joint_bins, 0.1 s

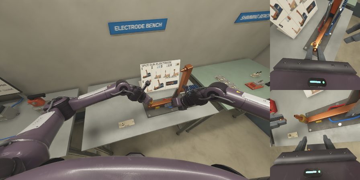R joints 81 75 -99 116 -49 -2 119, 458 -236 212, 26 37 -89, 18 -93 -33, 58. L joints 56 25 -73 99 -49 -36 -96, 516 -89 224, 42 -49 -77, -76 -65 0, 15. Torso joints 943. Base. Head 2 50. Camera 133 -1 769, 64 2 -77, 3 -100 0

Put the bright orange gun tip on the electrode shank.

123 140 126 129 139 136 118 135 130 121 127 119 129 129 126 0 128 128 128 128 128 128
